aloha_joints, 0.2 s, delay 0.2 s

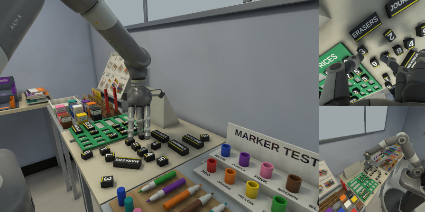R joints -19 33 -2 97 -19 63 133, 589 157 915, -5 -6 -100, -66 -75 8, 46, tips 0 -36 176, 30 124 158, 0 34 178, -30 120 161. Torso joints 728. Base. Camera 152 -437 1253, 64 70 -32, 73 -68 -3
[-0.330, 0.582, -0.029, 1.694, -0.324, 1.094, 2.321, 0.30, 0.000, -0.036, 0.176, 0.030, 0.124, 0.158, 0.000, 0.034, 0.178, -0.030, 0.120, 0.161, 0.728, 0.000, 0.000, 0.000]

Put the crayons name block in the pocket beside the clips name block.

[-0.213, 0.703, -0.125, 1.484, -0.265, 1.222, 2.530, 0.30, 0.000, -0.036, 0.176, 0.030, 0.124, 0.158, 0.000, 0.033, 0.178, -0.030, 0.125, 0.157, 0.728, 0.000, 0.000, 0.000]
